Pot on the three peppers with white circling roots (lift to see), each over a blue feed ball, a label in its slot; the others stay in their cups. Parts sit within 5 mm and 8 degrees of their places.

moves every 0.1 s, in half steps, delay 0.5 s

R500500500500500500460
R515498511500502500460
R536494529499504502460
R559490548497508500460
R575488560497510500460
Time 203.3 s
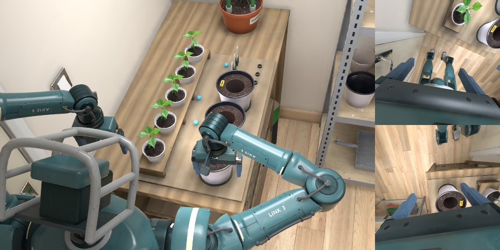C551 R490762415500600500401500514110e551717371 L411736425500600501599500485110e353651388

R585486567497512500460
R585486570497512500460
R585486570497512500464
R585486570498510499500
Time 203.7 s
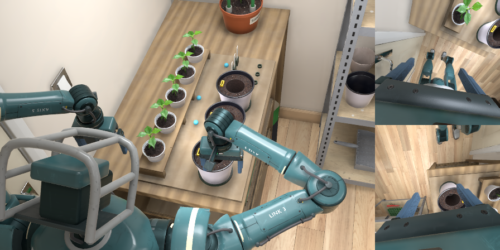C551 R495761419499600499401499516087e551717370 L411736425500600501599500485110e353651388

R585484570498510499500
R587484571500512500500
R585486570500512500500e477480542
R584486568498512499500e467480555
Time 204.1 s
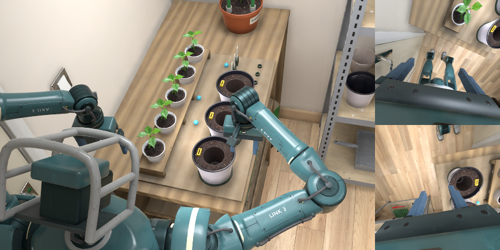C551 R512758433499600497403499525051e551718370 L411736425500600501599500485110e353651388

R574486561498510499500e463484555
R560490551498508499500
R536492532
R515496513
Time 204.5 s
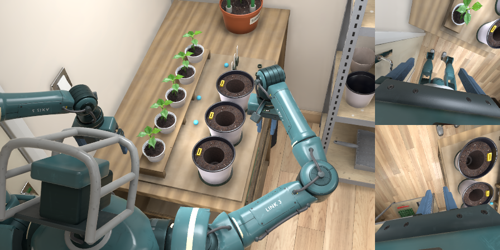C551 R531755448497600495405499533028e548717377 L411736425500600501599500485110e353651388

hold
hold
hold
hold
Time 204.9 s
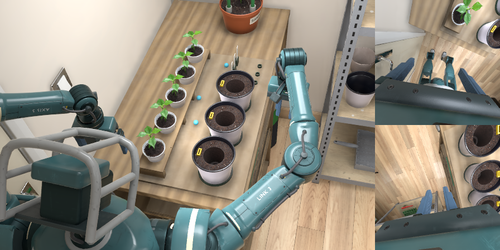C551 R545753459497600493408500539028e541713388 L411736425500600501599500485110e353651387

hold
B499498502
B498495504
B496492507
B495489511
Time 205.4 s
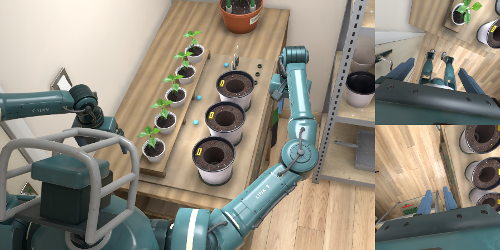C551 R546753460498600494408500539028e539712390 L411736425500600501599500485110e353651387

B493486514
B492483516
B490479519
B489476522
B488474524
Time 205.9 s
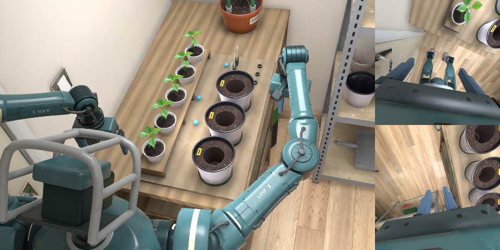C551 R546753460498600494407500538028e540712390 L412736423500600501599500487110e354651386

B487472526
B486470529
B485468531
B484466532
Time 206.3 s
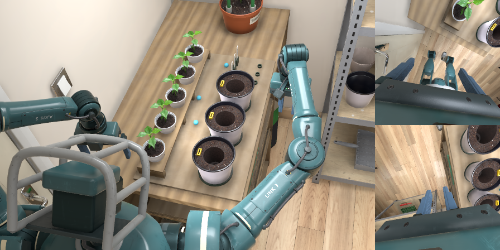C551 R547753462498600494406500533028e544712391 L414736419500600501600500491110e358651378

B484464534
B483462535
B483461536
B482460537
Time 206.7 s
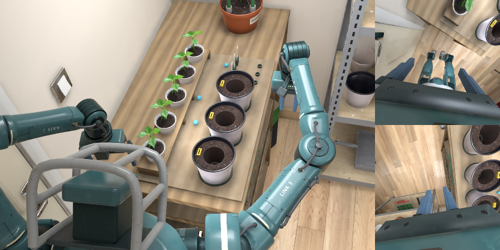C551 R548753464499600493403500526028e551712394 L419736411500600501600500499110e366651366

B482460538
B482459538
B482459538
B481459539
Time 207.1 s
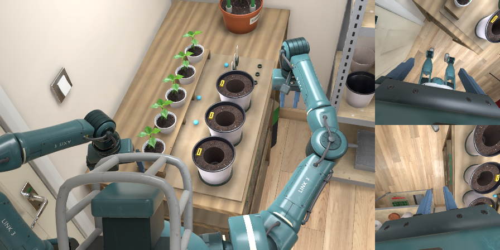C551 R549753468499600493401500516028e558712398 L426736402500600501600500509110e378651352

B481459539
B482459538
B483461536
B483462536
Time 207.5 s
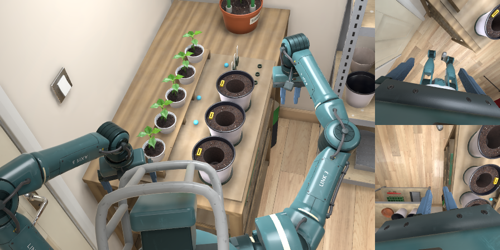C551 R550752471500600493400500505028e567712403 L435736392500600501598500520110e393651338

B483464534
B484465533
B485467531
B486468530
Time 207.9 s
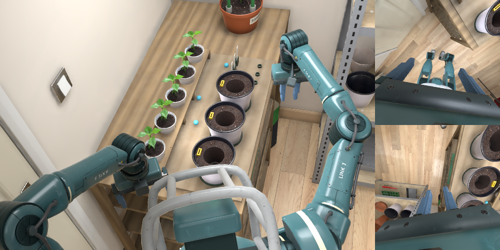C551 R550752475501600493400500494028e575712410 L445736383500600501595500531110e409651325

B486470527
B487473525
B489476523
B490479520
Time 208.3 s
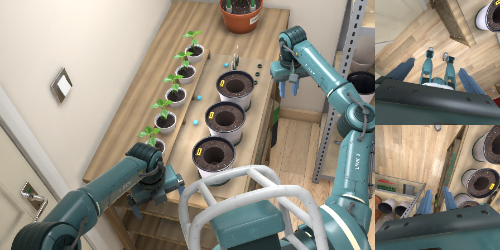C551 R550752479501600493401500484028e581712416 L454736377500600501591500540110e425651315

B491482517
B493485515
B494488512
B496491509
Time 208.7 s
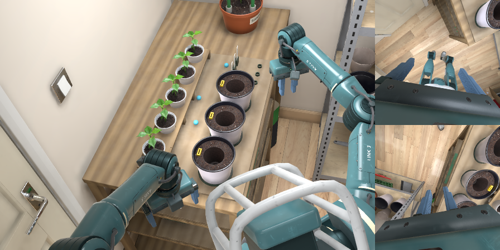C551 R550753482502600494403500476028e586712422 L463736372500600500588500548110e439651308

B497494505
hold
B500498501
B501497502
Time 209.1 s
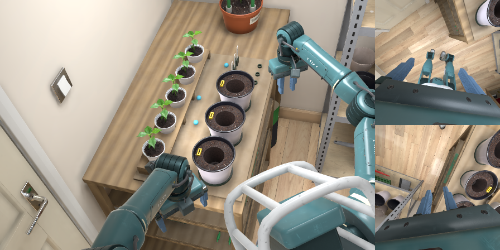C551 R549753484502600494404500471028e589712425 L469736370499600500585500552110e448651304

B501495504
B501492506
B502489507
B502487508
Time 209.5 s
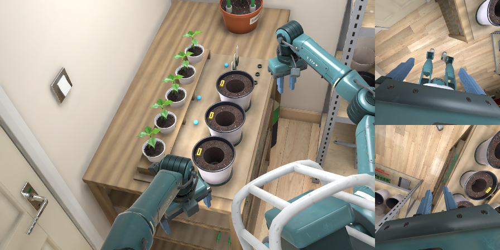C551 R549753484502600494405500469028e590712427 L471736369499600500584500554110e451651303

B503485510
B503482512
B504480514
B504478515
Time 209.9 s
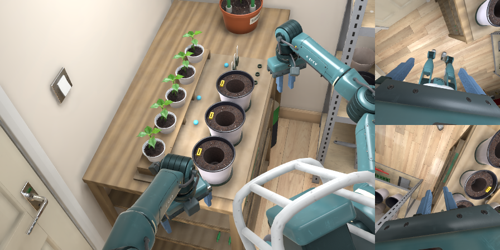C551 R549753486502600494405500468028e590712429 L471736370500600500584500555110e452651303

B505477516
B506474517
B506472519
B506470521
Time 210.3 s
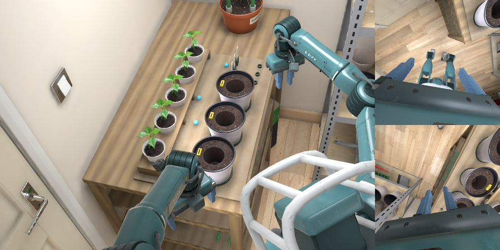C551 R548752490503600494406500465028e591712435 L474736372500600500582500557110e457651305

B506469521
B507467522
B507466523
B507465524
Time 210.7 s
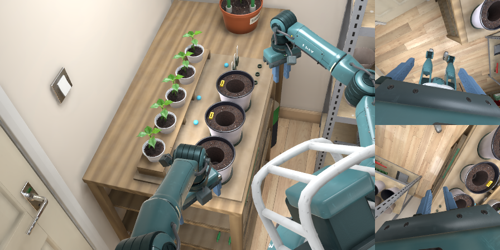C551 R547752498503600494408500461028e592712444 L478736376500600500579500561110e465651309

B508463525
B508462526
B508461527
B508461527
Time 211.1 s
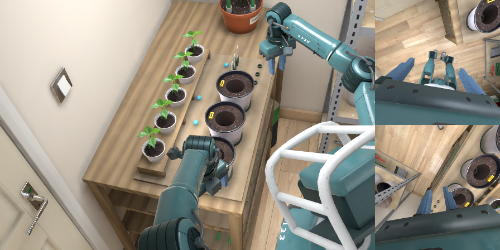C551 R544752508503600494411500455028e593712457 L484736382500600500575500566110e474651314

B509460527
B509459528
B509459528
B509459528
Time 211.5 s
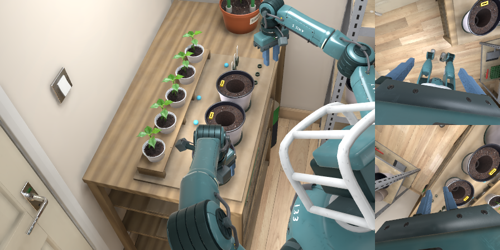C551 R541752519504600494414500449028e593712472 L490736390499600500570500571110e485651321

B509459528
B509459528
B508459528
B508460528
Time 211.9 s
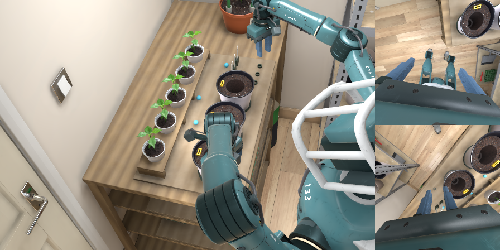C551 R536753532504600495419500442028e592712489 L495736398499600500564500577110e496651329

B508460528
B509461527
B508461526
B508462525
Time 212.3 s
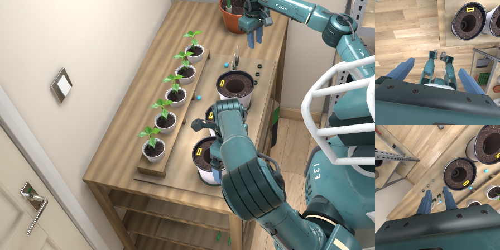C551 R530753544505600495424500435028e589712506 L500736407499600500558500582110e507651339

B507464524
B507465524
B507466523
B507468522
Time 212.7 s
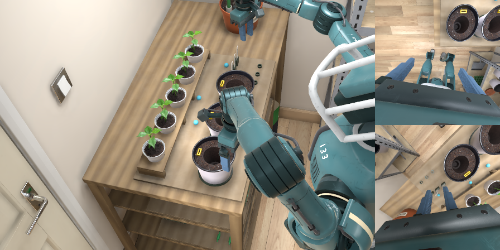C551 R523753555505600495429500429028e585712522 L505736417499600500551500586110e517651349

B507470521
B506471520
B505473519
B505475517
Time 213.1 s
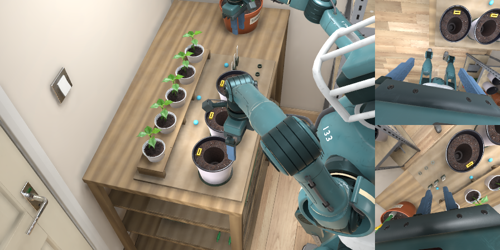C551 R516753565505600496435500424028e581712537 L508736425499600500544500590110e525651359

B505477516
B504479514
B504481513
B503483511
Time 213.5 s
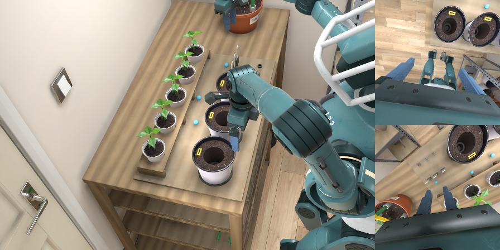C551 R509753573506600496440500420028e576712549 L510736433499600500539500592110e532651368

B503485510
B502488508
B502491506
B501493505
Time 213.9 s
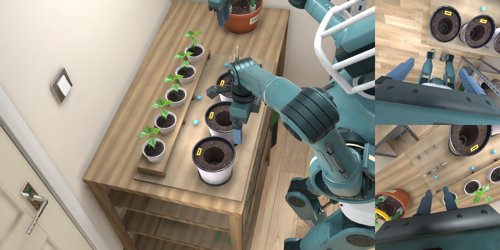C551 R504753578506600496443500418028e571712557 L511736439499600500534500594110e536651375

B501495503
hold
hold
hold
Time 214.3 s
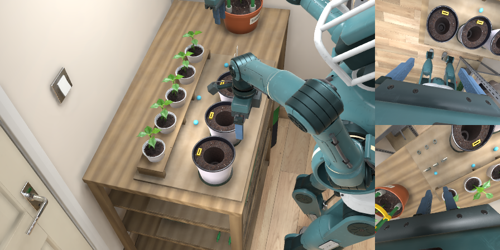C551 R501753582506600496446500416028e569712563 L512736443499600500531500595110e539651379

hold
hold
hold
R500508500e500508500 L500508500e500508500
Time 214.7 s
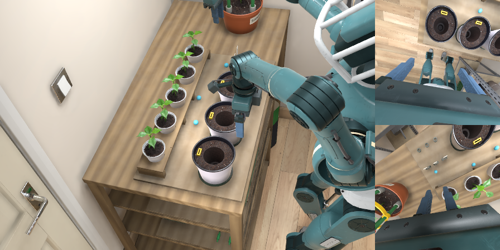C551 R500753583506600497447500415028e568712565 L513736444499600500530500595110e540651381

R500522500e500524500 L500524500e500524500
R500540500e500538500 L500540500e500538500
R500548500e500544500 L500546500e500544500
R500546500e500544500 L500544500e500544500
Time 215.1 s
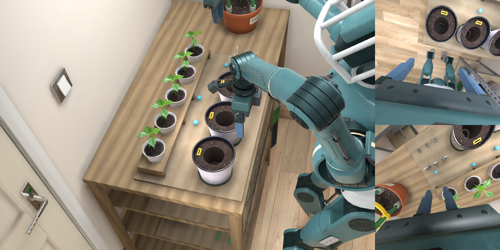C551 R500753583506600497447500415028e568712565 L513736444499600500531500595110e540651381

R500536500e498540499 L500536500e501540498
R500518500e498524499 L500520500e501524498
hold
hold
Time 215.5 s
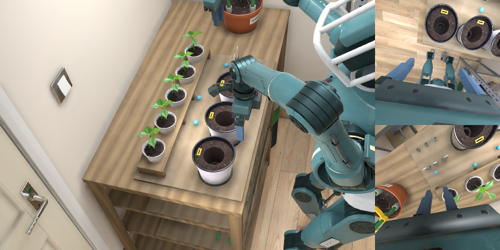C551 R500757583506600497447500415028e568717565 L513741444499600500530500595110e539655381

hold
hold
R503530500498500499500 L506502482e496506475
R507560500498500496500 L512500459e493512445
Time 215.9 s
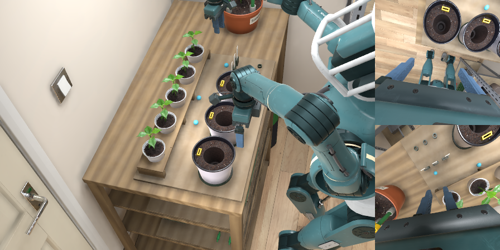C551 R500765583506600497447500415028e568725565 L512749444499600500530500595110e540663381

R510586500498500496500 L519500437e491522417
R510598500498500496500 L524500426e492532403
R513608502496500495500 L525500422e491544397
R512604501496500495500 L523500425e491552400
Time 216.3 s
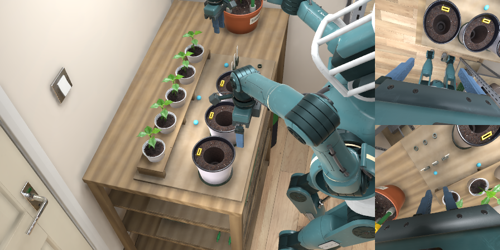C551 R500765583506600497447500415028e568725565 L512749444499600500530500595110e540663381

R509588501498500496500 L519502440e493550418
R506562499498500499500 L515502456498502499500e492542442
R504534501498500499500 L506500478
hold
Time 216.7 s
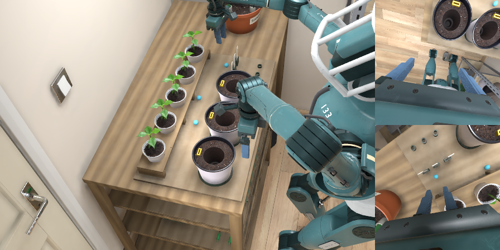C551 R501781583509600495447500415028e569732566 L516749432499600500530500595110e538668365

L500500500
hold
hold
hold
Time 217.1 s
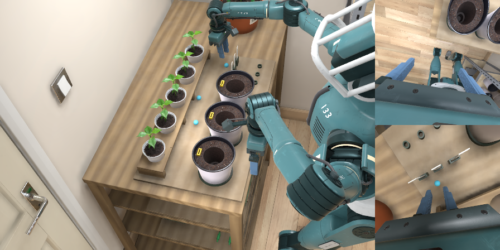C551 R503799583511599493447500415028e569739566 L520749419499600501531500595110e537678347

R501520498
R502540497
R504550498
R504546498
R504540498
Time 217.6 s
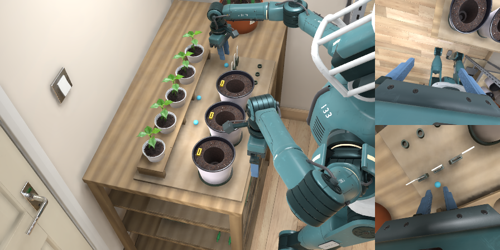C551 R504801583512599493447500415028e569740566 L520749418499600500531500595110e536679346

R504530498
R503518500
R500506500
hold
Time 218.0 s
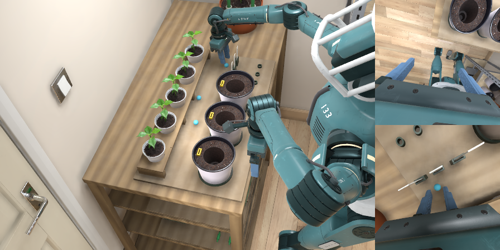C551 R504808583512599492447500415028e569742566 L520749418499600500531500595110e536679346

R500498500500500500488
hold
R500500500
hold
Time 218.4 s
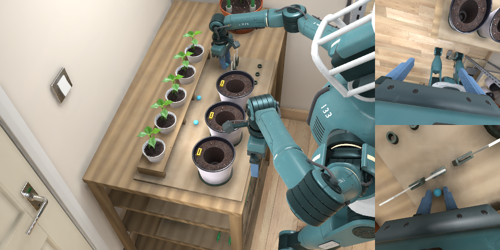C551 R505814582512599492447500415028e569745565 L520749418499600500531500595110e536679346

hold
hold
R496472502
R494440505
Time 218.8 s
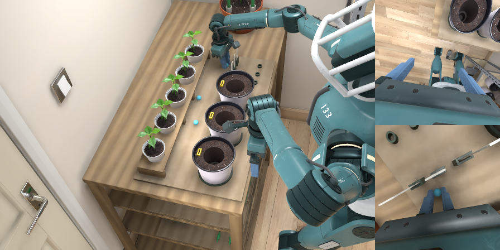C551 R505814582512599493447500415019e569745565 L520749418499600500531500595110e536679346

R491410506
R490396507
R489390502502500501500
R490396490
R499418457502500504500
R509448423502500504500
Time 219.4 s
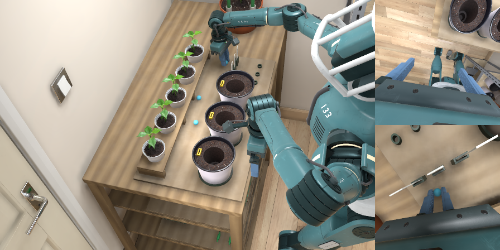C551 R504808583512599493447500415019e569743566 L520749418499600500531500595110e536679346

R517476401504500505500
R519494393504500505500
R518504390502500507500e525500510
R518504390502500507500e515498506
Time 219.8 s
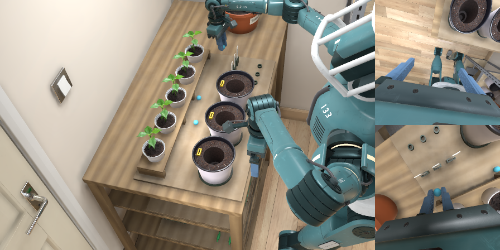C551 R502786583511599493447500415019e568734566 L520749418499600500531500595110e536679346

R518502390502500507500e506496502
R520506391504500505500
R518520397502500504500
R514536409502500504500
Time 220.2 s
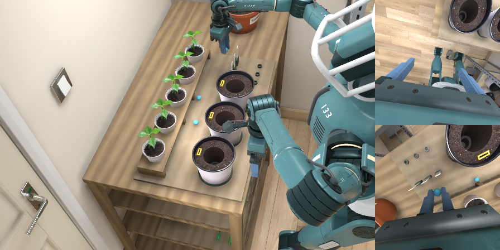C551 R504779565507600496447501415019e576732569 L520749418499600500531500595110e536679346

R510550443500500503500
R503552475
R501536496
R500514500
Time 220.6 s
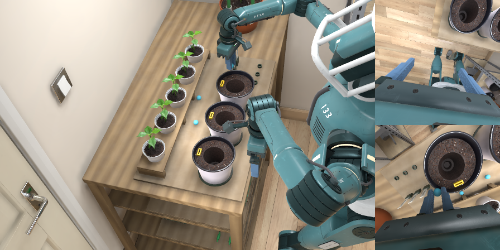C551 R508779542502600500447501415019e577732570 L520749418499600500531501595110e536679346

hold
hold
hold
R500520500
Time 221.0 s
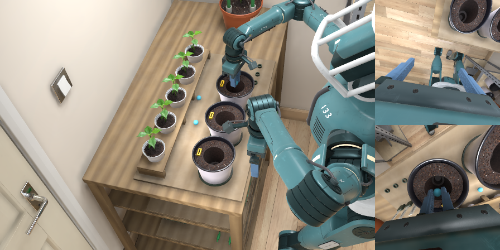C551 R511788529500600501447501415019e575735569 L520749418499600500531500595110e536679346

R500542500
R500552500
R500550500
R501544498
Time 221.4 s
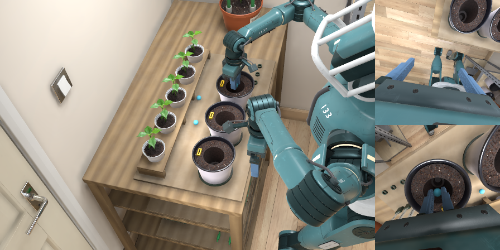C551 R511790529500600500447500415019e575736569 L520749418499600500531500595110e536679346

R498536499
R500520500
R500506500
hold
